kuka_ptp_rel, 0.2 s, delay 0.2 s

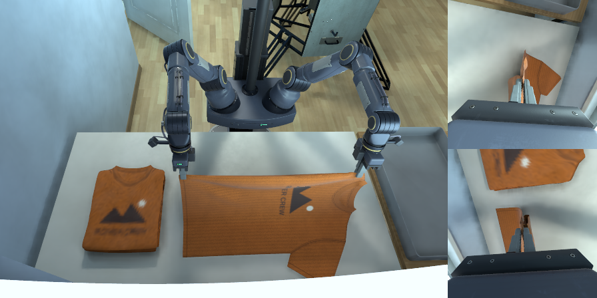R joints 8 30 13 60 -27 75 -87, 603 -307 244, 27 0 -96, -96 -1 -27, 5. L joints 8 30 10 60 -25 75 -90, 601 321 243, 27 0 -96, 96 0 27, 5. Torso joints 418. Base. Camera 1074 -209 1132, -54 4 -84, 3 100 3

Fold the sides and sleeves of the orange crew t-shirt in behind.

R: PTP_REL {A1 1.02, A2 -2.09, A3 -0.07, A4 5.01, A5 0.09, A6 -3.89, A7 0.49}
R: GRIP(7.1)
L: PTP_REL {A1 1.01, A2 -2.27, A3 -0.05, A4 5.52, A5 0.09, A6 -4.49, A7 0.51}
L: GRIP(6.8)
